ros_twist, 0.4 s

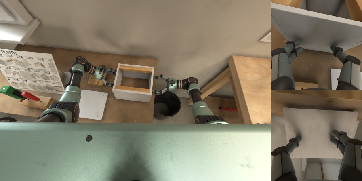R 484 -123 85, 11 97 -24, -99 9 -12, 81, tips 0 -51 145, 12 48 147, -12 47 146. L 516 151 89, -8 -77 -63, -100 5 7, 79, tips 0 47 146, 12 -49 147, -12 -48 147. Base. Camera 118 0 773, 42 0 -91, 1 -100 0

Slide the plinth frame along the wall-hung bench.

right_twist: {linear: {x: 0.001, y: 0.002, z: -0.022}, angular: {x: 0.00, y: 0.00, z: 0.00}}
right_gripper: {position: 0.083}
right_thumb: {thumb_x: 0.000, thumb_y: 0.002, thumb_z: 0.002}
right_index: {index_x: 0.000, index_y: 0.000, index_z: 0.000}
right_middle: {middle_x: 0.000, middle_y: 0.003, middle_z: 0.002}
left_twist: {linear: {x: -0.001, y: -0.005, z: -0.021}, angular: {x: 0.00, y: 0.02, z: 0.00}}
left_gripper: {position: 0.085}
left_thumb: {thumb_x: 0.000, thumb_y: -0.003, thumb_z: 0.001}
left_index: {index_x: 0.000, index_y: 0.003, index_z: 0.000}
left_middle: {middle_x: 0.000, middle_y: 0.003, middle_z: 0.000}
cmd_vel: {linear: {x: 0.000, y: 0.000}, angular: {z: 0.000}}
